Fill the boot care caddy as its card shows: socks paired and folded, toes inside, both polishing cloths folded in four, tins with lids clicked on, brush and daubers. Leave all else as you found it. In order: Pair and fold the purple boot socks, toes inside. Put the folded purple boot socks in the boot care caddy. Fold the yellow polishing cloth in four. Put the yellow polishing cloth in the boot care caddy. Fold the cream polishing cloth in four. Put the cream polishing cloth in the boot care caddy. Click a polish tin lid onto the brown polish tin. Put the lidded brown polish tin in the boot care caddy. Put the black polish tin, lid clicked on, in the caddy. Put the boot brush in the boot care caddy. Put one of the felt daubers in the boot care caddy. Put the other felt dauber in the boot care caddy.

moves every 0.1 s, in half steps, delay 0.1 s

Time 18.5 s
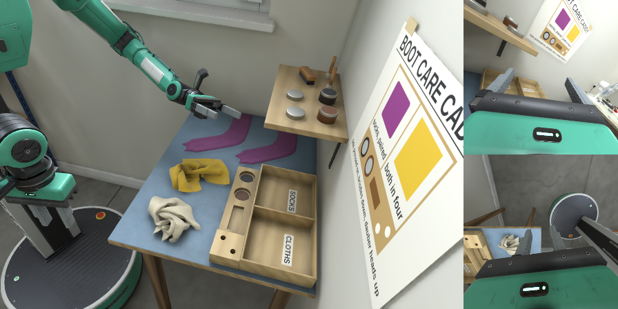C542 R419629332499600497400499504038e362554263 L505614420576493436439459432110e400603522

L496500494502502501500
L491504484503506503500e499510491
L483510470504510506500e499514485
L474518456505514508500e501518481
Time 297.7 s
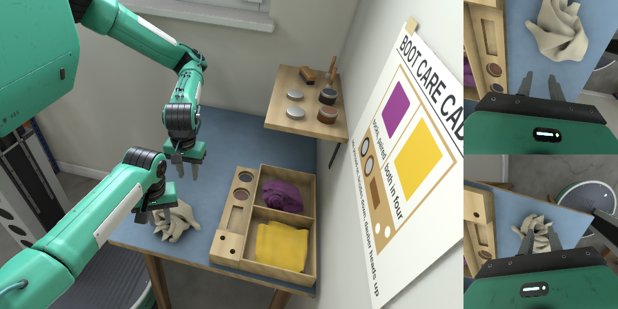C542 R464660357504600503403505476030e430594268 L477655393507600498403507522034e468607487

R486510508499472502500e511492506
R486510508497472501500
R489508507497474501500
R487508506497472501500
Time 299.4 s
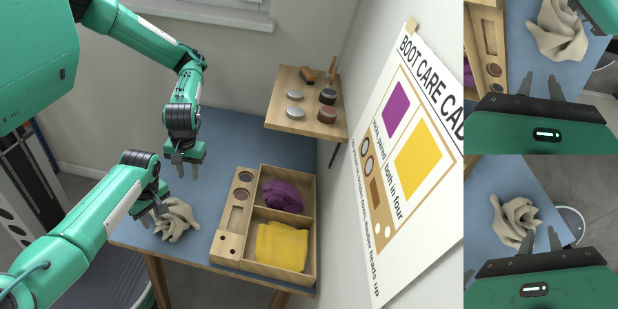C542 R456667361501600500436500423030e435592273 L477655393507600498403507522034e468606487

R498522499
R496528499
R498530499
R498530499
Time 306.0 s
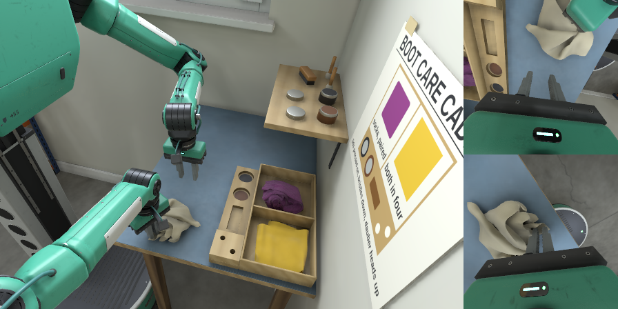C542 R456681360501600500436501423008e432599274 L477655393507600498403507522034e468606487

R496504499499500502497
hold
R497504497500500500507
hold
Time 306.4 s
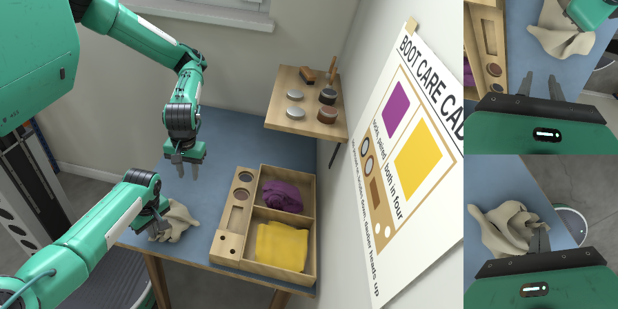C542 R456681360501600500436500423001e432599275 L477655393507600498403507522034e468606487

hold
R498502499
R498504499499500502495
hold
hold
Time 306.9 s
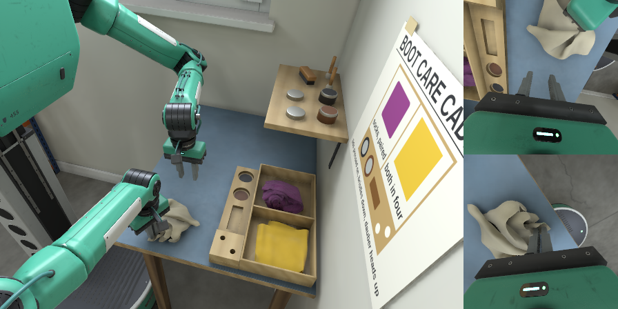C542 R456681360501600500436501423004e432599274 L477655393507600498403507522034e468606487

R496502499498500499500
hold
R498504499
hold
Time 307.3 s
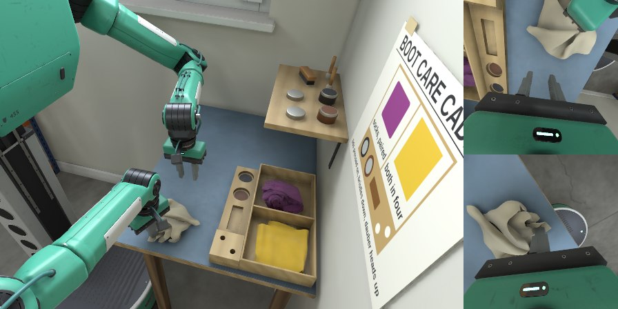C542 R456681360501600500436500423000e432599274 L477655393507600498403507522034e468606487

hold
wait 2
R495484496506500496500
R494468493514500492510
R493468491518500485507 L496498499
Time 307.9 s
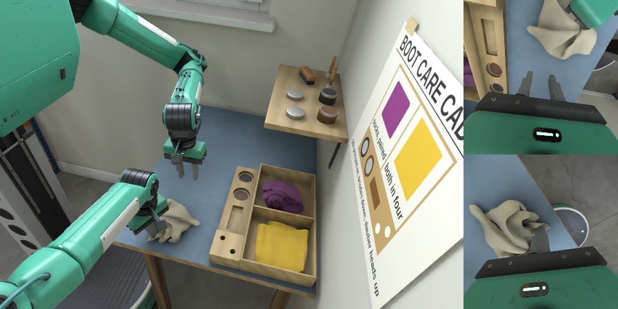C542 R455679359503600503436504423000e431599273 L478655393507600498403507522034e468606487

R493476491521500482500
R492484493524500481500
R492490493524500481506
R490492492522500481500
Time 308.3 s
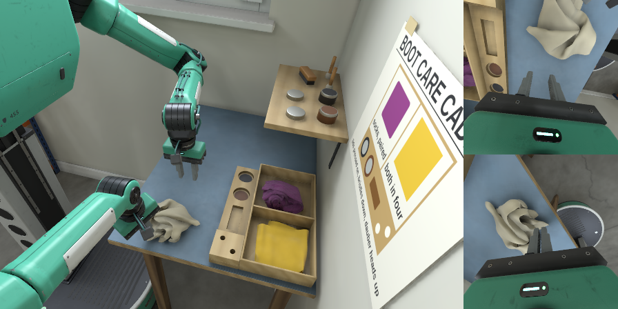C542 R454675358514597517438522425004e421597262 L477655393507600498403507522034e468607487

R493492491522500481507e446494461
R492492493522500481500
R492494493522500481503
R491494495524500481500
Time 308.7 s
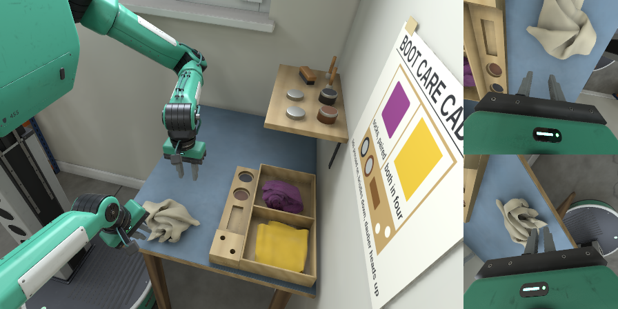C542 R453673356529589536443546432016e409596253 L477655393507600498403507522034e468607487

R491496495524500481503
R492498493522500481500
R490500492522498481503e420518485
R489502494522498481500e401534495
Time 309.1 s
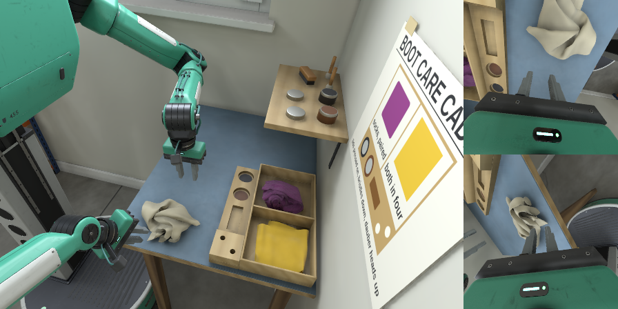C542 R451672354540578549450563440019e394597248 L477655393507600498403507522034e468607487

R489506494524500481504e398540505
R489508494525502479500e409534511
R490510492522502481503e425526513
R491508495516500485500e449518511
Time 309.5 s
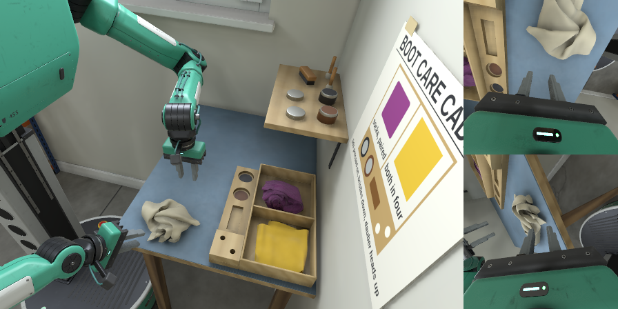C542 R449674352551559563462581455029e373605248 L477655393507600498403507522034e468607487

R494506498511500489500
R498502499507500494500
hold
hold
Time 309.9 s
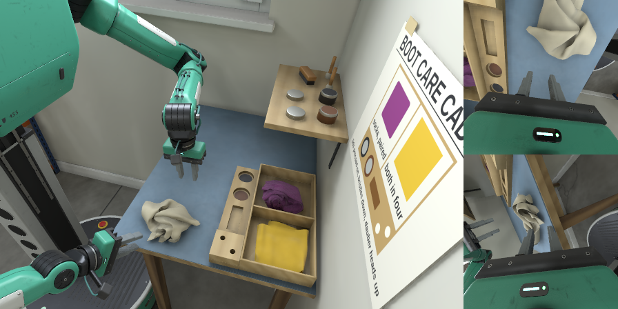C542 R449675351555550567468586461029e365607250 L477655393507600498403507522034e468607487

hold
R499496504493498502500 L499498504
R500494504485496505500 L498498506
R505492504479496509500e531494497 L498498506
R504490506476494512500e532498501 L498498506
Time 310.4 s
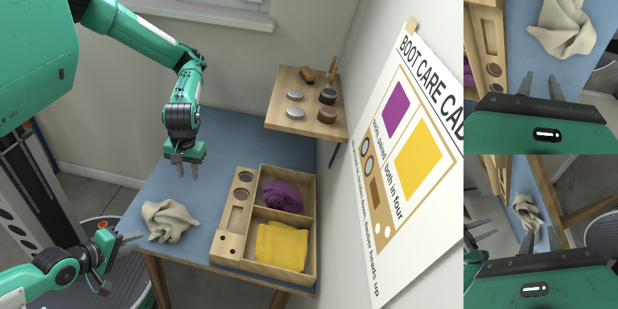C542 R449675352553555565467584456029e368606249 L477655393507600498403507522034e468606487

R502490507474492512500e533502504 L497498507499500502500
R502490505474492512500e539502504 L497498507
R504492506474492512500 L499498508
R505492504474492512500 L499496508
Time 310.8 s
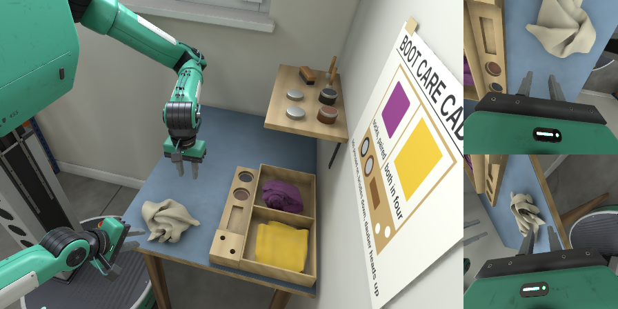C542 R450673353544571556463571440029e374607249 L477654394506600498403506522034e468606488

R503492503474492512500 L497496507
R501494503474492512500 L497498507501500503500
R501494503476488508500 L497498507
R502496505478482507500 L498498506
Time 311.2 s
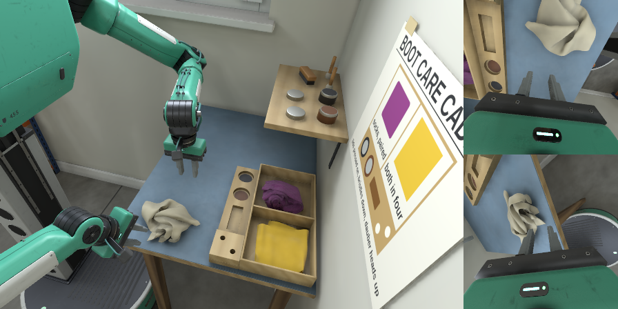C542 R451672353534584543462554425029e384608252 L477654396505600498403505522034e467606489

R502496505481478506500 L498498506
R502496505483478504500e552490511 L497498507
R502496505483478504500 L497496507
R505496504483476504500 L497496507
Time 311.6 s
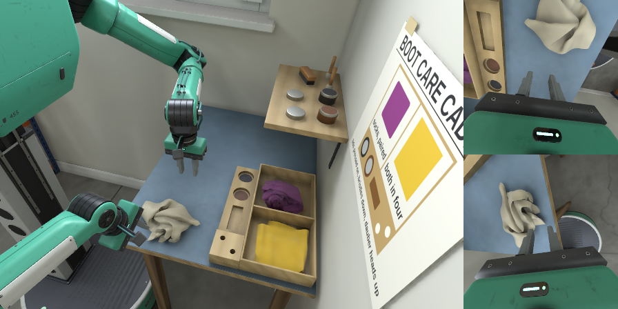C542 R451671354525591534473540413029e395607254 L477654397505600499403505522034e467605491

R504496506483476504500 L497498507499500502500
R503496503483476504500 L498498506
R503496503483476504500 L498496506
R501496503483476504500 L497496507502500501500
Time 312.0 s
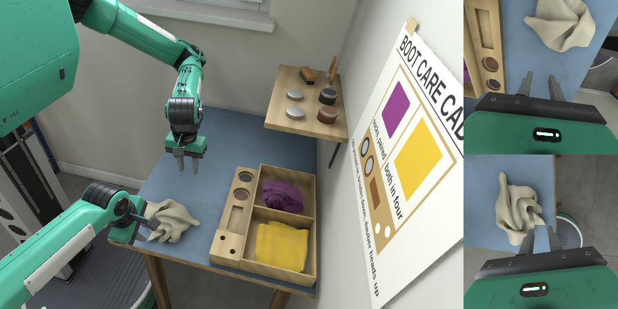C542 R453670355516595526489528405029e404605257 L477654399504600498403504522034e467605492

R501496503484476503500 L497498507
R502496501484476503500 L498498506
R502498501483476504500 L498496506499500502500
R500498500483476504500 L498496506
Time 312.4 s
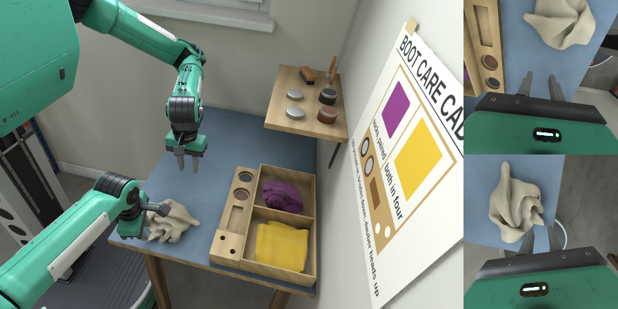C542 R453670355511598517504517402029e413604261 L477653400503600499403503522034e466604493

R500498500486476503500 L498498506
R497498501489476502500e533486514 L497498507
R498500499492474504500 L497496507
R500500500495470502500 L498496506
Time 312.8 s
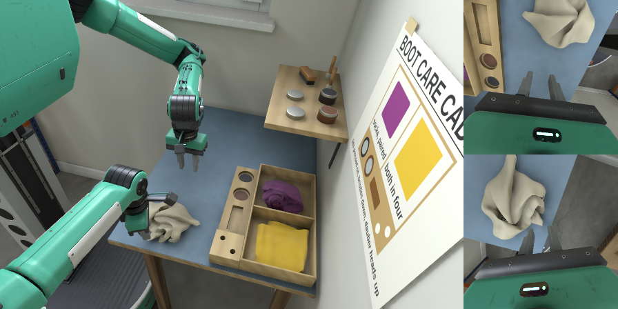C542 R454670355506600508522506403029e420602265 L477653401502600499403502522034e466604494

R497502501497470501500 L498498506501500503500
R497502501497472501500 L498498506
R498502499496472500500 L498496506
R498504499496472500500 L498496506
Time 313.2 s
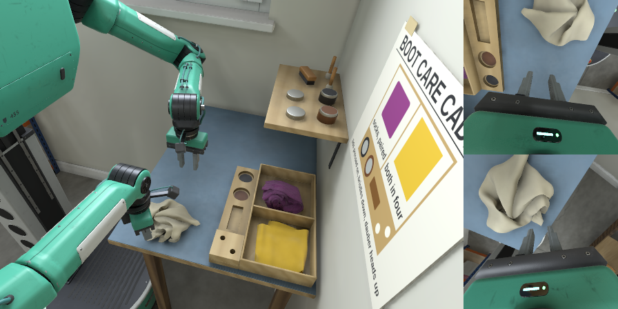C542 R454671355503600505543503410029e423599266 L476653402501600499402501522034e466604495

R497504501497470503500 L498498506
R499504502497470503500 L496498505
R500506500497472501500 L495498507499500502500
R498508499497474501500 L497498507
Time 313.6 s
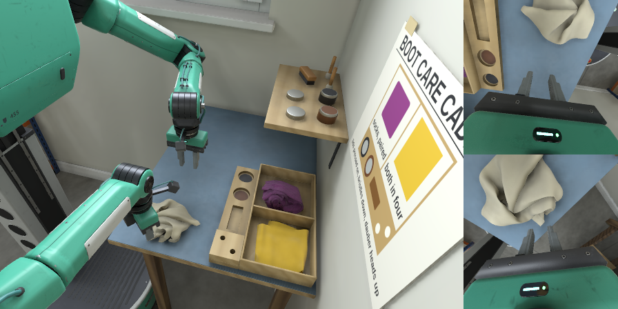C542 R454672355501600502565501424029e427598268 L476652404501600499402501522034e465603496

R498504499497478501500
R498502499498484499500 L497496501502500501500
R498502499498492499500 L497496501
R497500501
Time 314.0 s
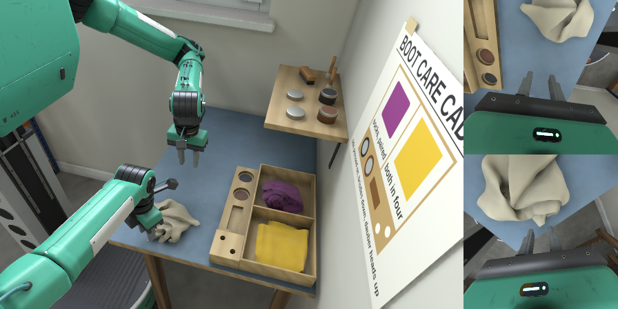C542 R454673355500600500576500435029e429596268 L476652405500600500402500522034e465603497

R497498501
hold
hold
R498504499
R498510499
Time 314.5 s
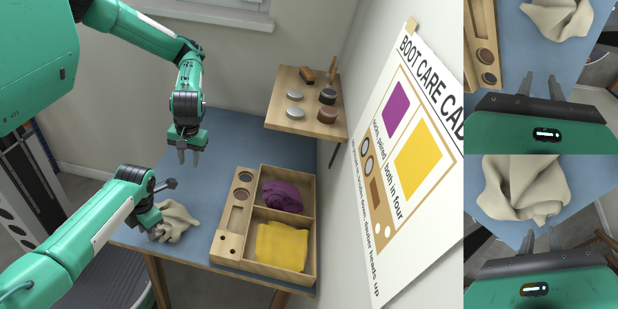C542 R454674355500600499577499436029e429596269 L476652405500600500402500522034e465603497

R497516501
R499518502
R502520501
R500518500
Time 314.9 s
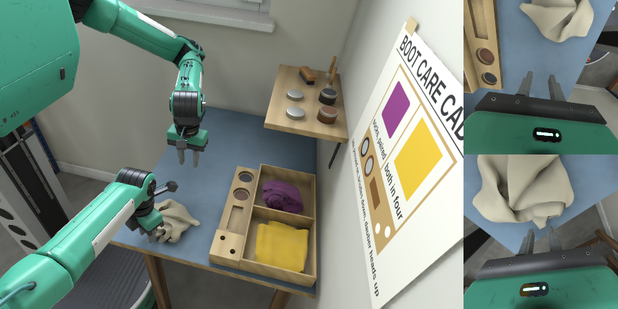C542 R454676355500600499577500436029e428598270 L476652405500600500402500522034e465603497

R498514499
R497510501
hold
hold
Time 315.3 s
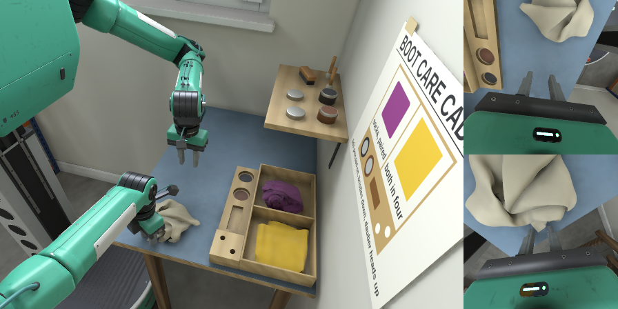C542 R454681355500600499577499436029e428600271 L476652405500600500402500522034e465603497

hold
R500500500
hold
R498502499
hold
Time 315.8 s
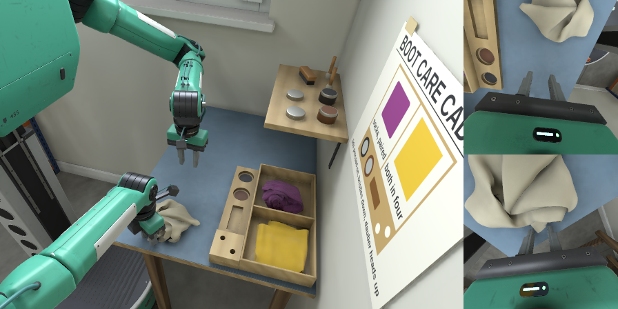C542 R454681356500600499577499436029e428600271 L476652405500600500402500522034e465603497

R498502499500500500496
hold
R498502499500500500494
hold
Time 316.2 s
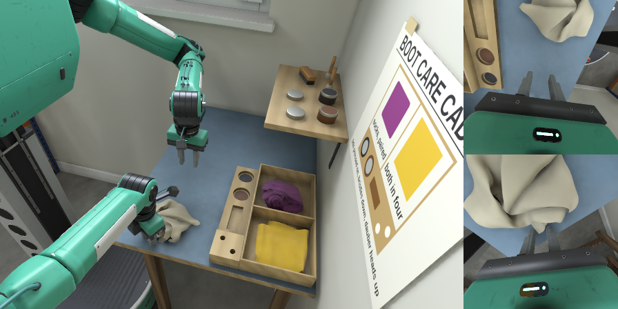C542 R454682356500600499577500436023e428600271 L476652405500600500402500522034e465603497

R498502499500500500496
hold
hold
hold
R498500499500500500494
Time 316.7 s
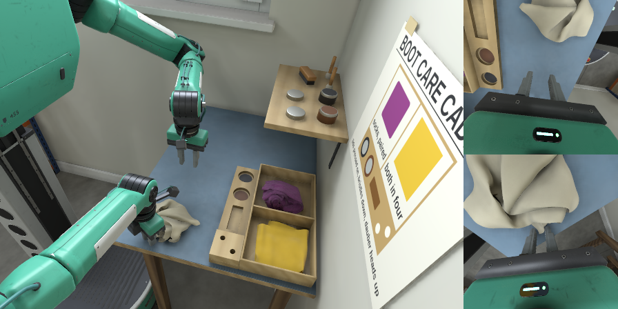C542 R454682356500600500577500436019e428600271 L476652405500600500402500522034e465603497

hold
R498502499
hold
R498502499498500499497
R498500499500500500497
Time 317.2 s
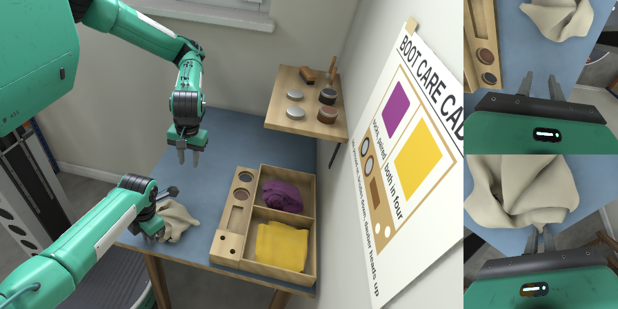C542 R454682356500600500577500436013e428600271 L476652405500600500402500522034e465603497

R498500499500500500500
R498502499
R498502499500500500497
hold
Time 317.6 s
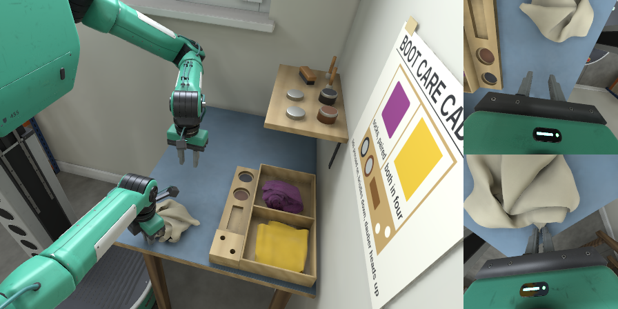C542 R454682356500600500577500436003e428600271 L476652405500600500402500522034e465603497

R499500497498500499504
hold
R498502499500500500495
hold
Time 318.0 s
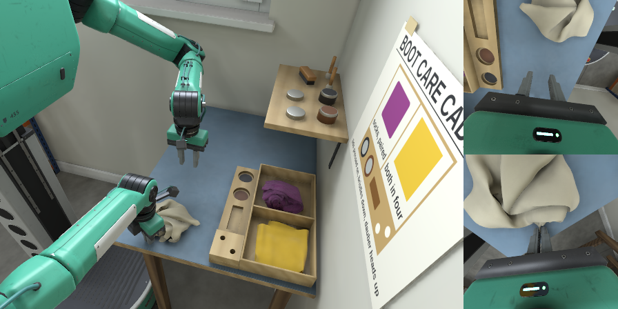C542 R454682356500600499577500436004e428600271 L476652405500600500402500522034e465603497

hold
R498500499
hold
hold
R498502499
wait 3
R501486503501500498500
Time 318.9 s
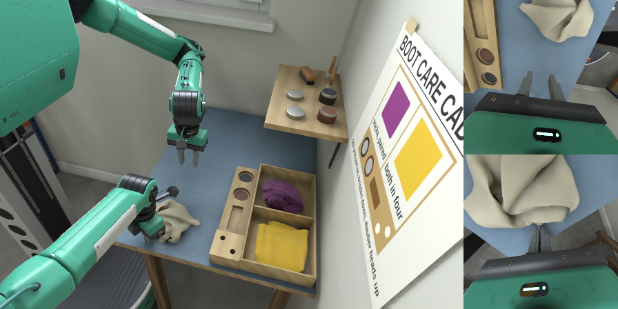C542 R454682356500600500577500436002e428600271 L476652405500600500402500522034e465603497

R504468508503498497500
R505452510503496497500
R504444512505496498500
R506440513508494495500
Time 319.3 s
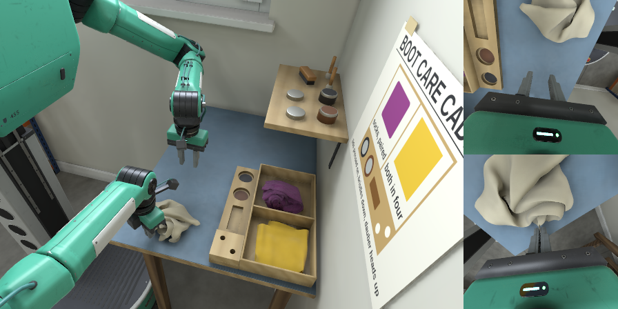C542 R455674357502600502578500438002e429598270 L476652405500600500402500522034e465603497

R507440511509492493500
R506440513511492493500
R506440513511492493500
R506440513512490492500
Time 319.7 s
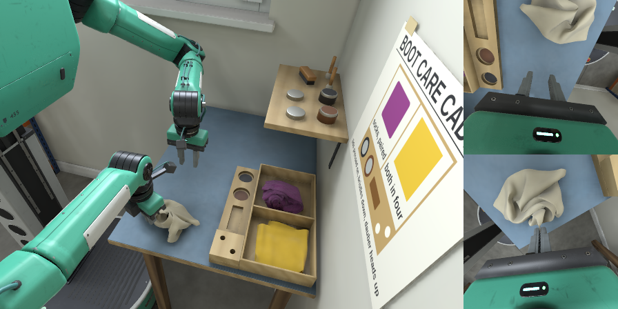C542 R457661360506599510582500442002e429593266 L476652405500600500402500522034e465603497

R506438513514490492500e501468481
R506438513514490492500
R507440511514490492500
R504440512514490492500
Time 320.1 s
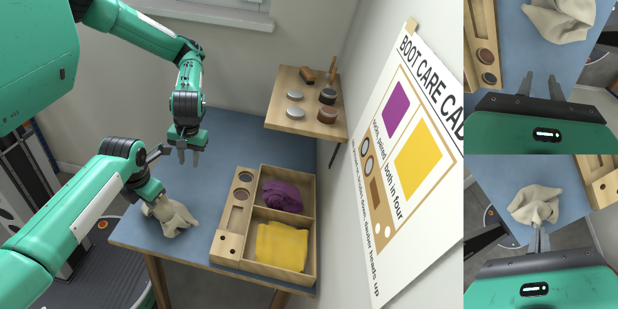C542 R458648363511597520586500449002e429587263 L476652405500600500402500522034e465603497

R505438510514490490500
R505438510516490491500
R505438508518490492500
R505436508520488492500
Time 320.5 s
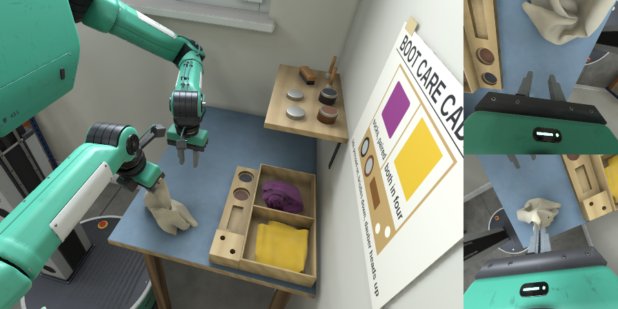C542 R460634365516593532590500456002e427582258 L476652405500600500402500522034e465603497

R505436508520488492500
R504438508520490492500e483472477
R504438508519490490500
R504436508519490490500
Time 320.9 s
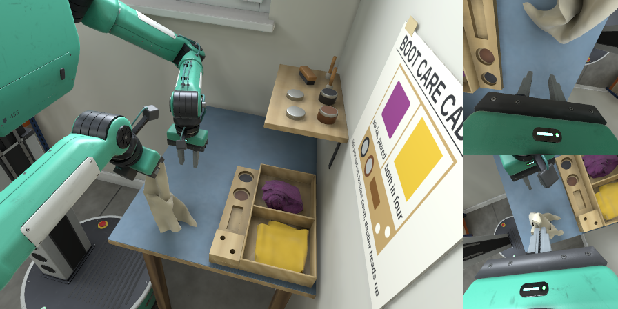C542 R461622366518587545593501462002e423576253 L476652405500600500402500522034e465603497

R504436506520490492500
R502436505519490494500
R500436504517492494500
R501436503517492494500
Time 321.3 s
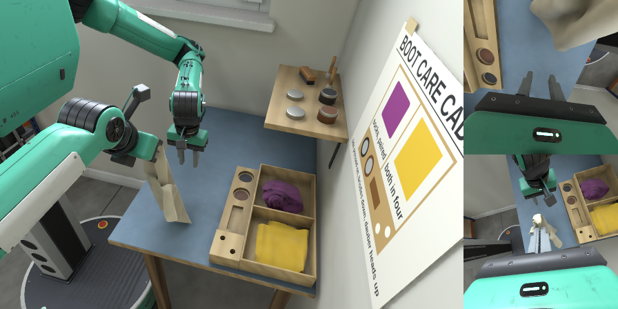C542 R462606368519578560595500470002e419572249 L476652405500600500402500522034e465603497

R503436503517492496500
R502436505517492496500
R500438504517492496500
R499452502514494497500
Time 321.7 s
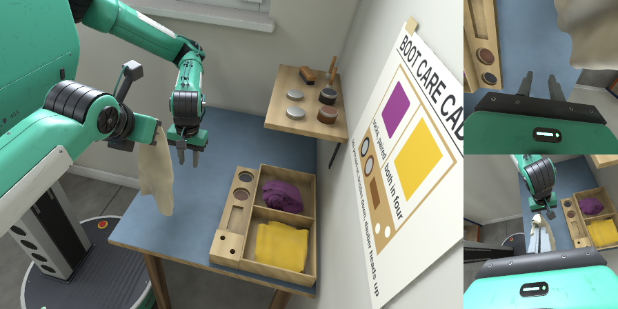C542 R463592368518569570597500476002e416569246 L476652405500600500402500522034e465603497

R499466502510496497500e495490496
R499482502
R497494501
hold
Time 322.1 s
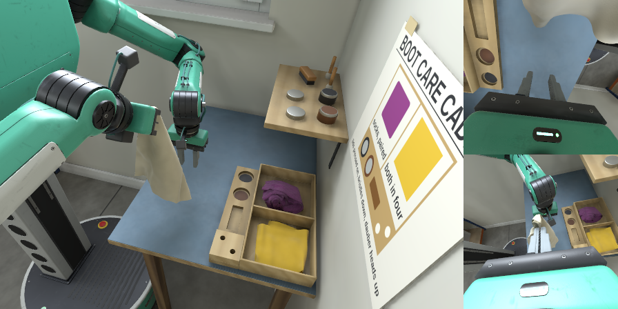C542 R463586368517564575598500478002e414567245 L476652405500600500402500522034e465603497

hold
hold
hold
hold
